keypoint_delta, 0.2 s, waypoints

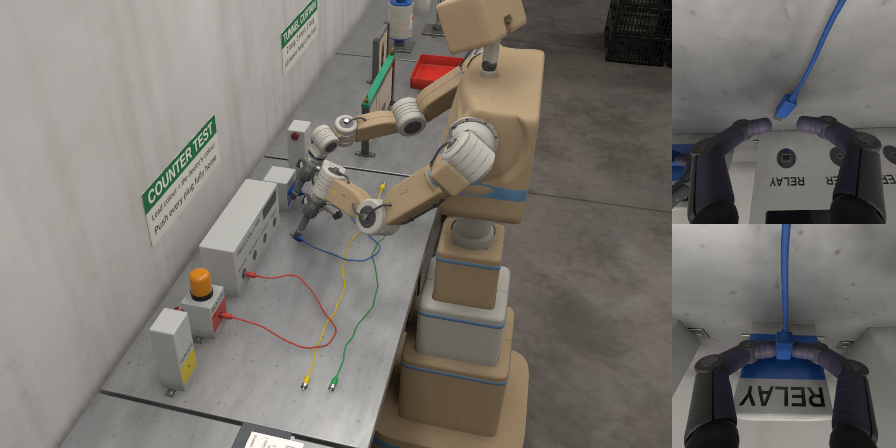R -142 1246 1864, -42 90 11, -26 -1 -96, 11, tips 0 -14 129, 0 13 129. L -121 1257 1686, -41 91 12, -27 0 -96, 25, tips 0 21 130, 0 -20 130. Base. Camera 1289, -1 59 81, 100 1 0

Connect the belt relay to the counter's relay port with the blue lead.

R500500501501499504498499495t500497500i500503500 L499501500498500496500500505t500500500 B500500500
